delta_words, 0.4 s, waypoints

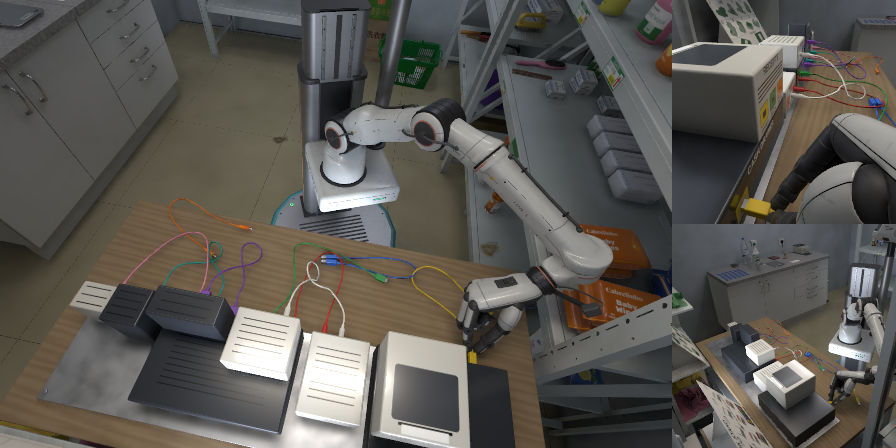R 358 764 201, -16 82 -54, -97 -3 24, 0, tips 21 56 176, 24 77 179, 9 61 96, -14 58 85, -30 57 77. Base. Camera 810, 5 82 57, 100 -5 0

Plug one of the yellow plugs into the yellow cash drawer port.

R left 2 up 2 near 6 tipaway 1 ccw 1t503518493i503480492m500501494r499501496l500502496 B500500500
